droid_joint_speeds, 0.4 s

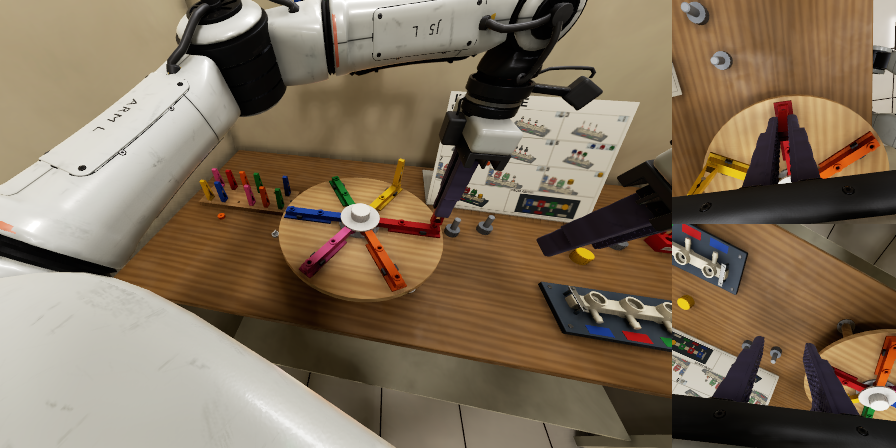R joints 135 43 -106 118 108 -77 37, 433 -138 234, 36 10 -93, -55 83 -12, 50. L joints 108 8 -93 69 -73 96 -11, 503 10 172, 0 0 -100, -95 -31 0, 11. Torso joints 323. Base. Head 28 46. Camera 141 38 444, 61 33 -72, 47 -88 0

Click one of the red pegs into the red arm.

[-0.01, 0.00, 0.00, -0.01, 0.00, 0.00, -0.01, 0.61, -0.08, 0.01, -0.04, 0.04, -0.05, -0.08, 0.01, 1.00, -0.001, 0.000, 0.000, 0.000, 0.00, 0.00]
